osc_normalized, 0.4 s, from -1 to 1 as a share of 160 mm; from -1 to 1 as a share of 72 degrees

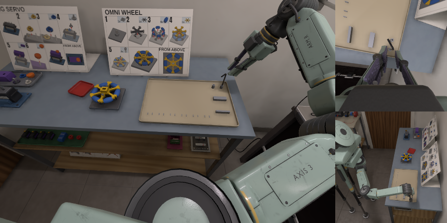R 790 -145 124, 6 38 -92, 91 36 20, 20. Base. Camera 230 16 488, 60 13 -79, 21 -98 0

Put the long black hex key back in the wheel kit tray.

[-0.043, -0.072, -0.159, 0.363, 0.037, -0.409, 0.67, 0.000, 0.000, 0.000]
